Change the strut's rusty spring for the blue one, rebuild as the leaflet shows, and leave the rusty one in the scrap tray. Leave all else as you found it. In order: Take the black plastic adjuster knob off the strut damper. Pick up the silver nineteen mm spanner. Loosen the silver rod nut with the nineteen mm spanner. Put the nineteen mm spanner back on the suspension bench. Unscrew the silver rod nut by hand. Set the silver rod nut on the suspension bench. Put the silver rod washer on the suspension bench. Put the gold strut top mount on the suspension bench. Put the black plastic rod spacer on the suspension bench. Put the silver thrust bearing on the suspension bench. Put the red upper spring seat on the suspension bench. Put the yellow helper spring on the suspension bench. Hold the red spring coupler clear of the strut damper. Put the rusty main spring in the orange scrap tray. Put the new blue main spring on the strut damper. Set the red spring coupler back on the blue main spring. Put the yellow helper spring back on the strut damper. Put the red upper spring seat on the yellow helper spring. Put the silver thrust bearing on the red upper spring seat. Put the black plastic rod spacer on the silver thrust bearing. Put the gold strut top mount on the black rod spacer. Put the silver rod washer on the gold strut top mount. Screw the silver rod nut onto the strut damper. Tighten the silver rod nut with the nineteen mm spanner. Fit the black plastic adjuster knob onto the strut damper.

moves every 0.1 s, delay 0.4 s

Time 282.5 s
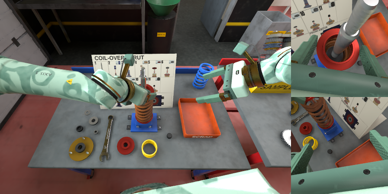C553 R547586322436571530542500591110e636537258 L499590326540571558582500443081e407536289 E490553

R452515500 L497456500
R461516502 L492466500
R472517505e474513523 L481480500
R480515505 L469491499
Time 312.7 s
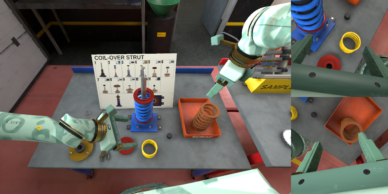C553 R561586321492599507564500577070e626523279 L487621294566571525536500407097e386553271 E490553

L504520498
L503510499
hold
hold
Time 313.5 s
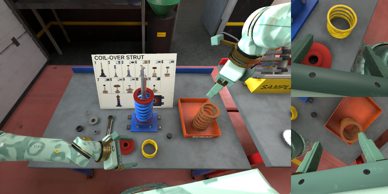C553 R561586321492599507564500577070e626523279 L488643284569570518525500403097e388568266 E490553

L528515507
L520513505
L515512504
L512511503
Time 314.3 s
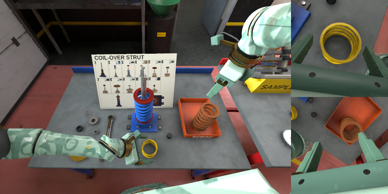C553 R561586321492599507564500577070e626523279 L506654289569571518525500403097e407580273 E490553

L500500499500500500460
L500500500500500500460
L500499500500500500490
L499498500500500500490e500497503
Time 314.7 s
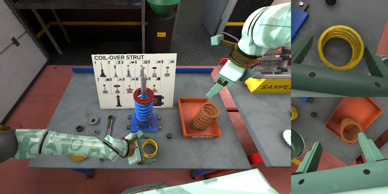C553 R561586321492599507564500577070e626523279 L507655290569571518525500403097e407581273 E490553

L500488499500500500490e498492505
L500475500500499500500e494486506
L500461502500498500500
L500451504500497500500
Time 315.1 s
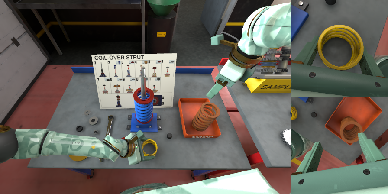C553 R561586321492599507564500577070e626523279 L507655290569571518525500403070e407581273 E490553

L500446506500494500500
L500445509500492500500
L500444510500491500500
L500444510500490500500e497474511
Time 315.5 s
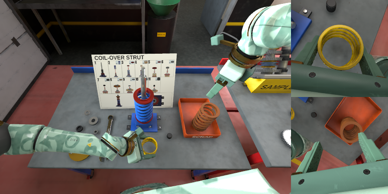C553 R561586321492599507564500577070e626523279 L507646290568571519527500404070e405576275 E490553

L500445510500490499500e500472512
L500445510500490499500e502469513
L500445510500490500500e504466513
L500445511500490500500e506462512
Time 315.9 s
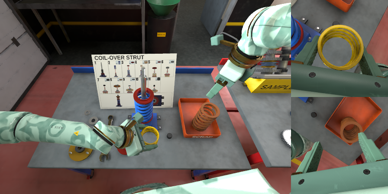C553 R561586321492599507564500577070e626523279 L507623294565571526537500407070e401566279 E490553

L500445511500490500500e507458511
L499444511501490500500e508455509
L499444513501489500500e508452506
L498445514500487500500
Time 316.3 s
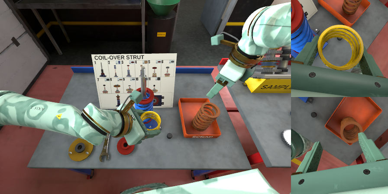C553 R561586321492599507564500577070e626523279 L506597299560571536552500415070e402548285 E490553

L498445516500486500500
L497448518500487500500
L495453522500490500500
L494462525500493499500
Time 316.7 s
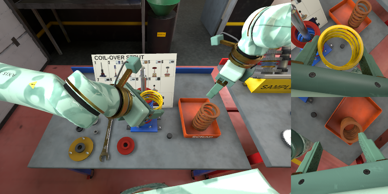C553 R561586321492599507564500577070e626523279 L505574304554571546565500424070e405529287 E490553

L493478528501495499500
L492495530501495500500
L492509528500495500500
L493518523500495500500
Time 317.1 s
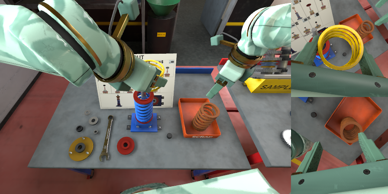C553 R561586321492599507564500577070e626523279 L504556311545571553576500435070e407515286 E490553

L495529513
L498538504501499500500
L500543500
L500544499
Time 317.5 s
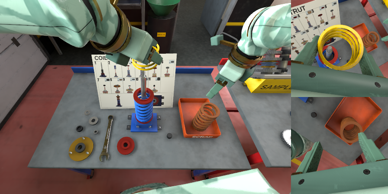C553 R561586321492599507564500577070e626523279 L501553325541571557581500441070e407517286 E490553

L500544499
L500542499
L500535499
L499527499
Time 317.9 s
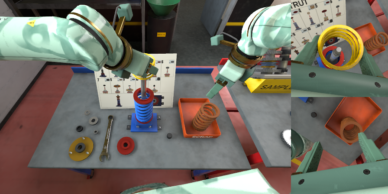C553 R561586321492599507564500577070e626523279 L500568327540571558582500443070e407526288 E490553

L499515499
hold
hold
hold
